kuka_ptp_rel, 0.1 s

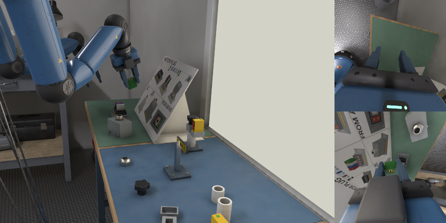R joints -22 9 117 -1 -101 129, 509 -41 194, 39 15 -91, -89 31 -33, 35. L joints 15 8 104 0 -86 -128, 555 344 124, 42 12 -90, 85 -42 34, 52. Torso joints 735. Base. Camera -125 -941 410, 65 71 -29, 74 -67 3

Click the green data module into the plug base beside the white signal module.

R: PTP_REL {A1 -2.03, A2 3.38, A3 -5.62, A4 -0.03, A5 -0.25, A6 3.07}
R: GRIP(25.3)
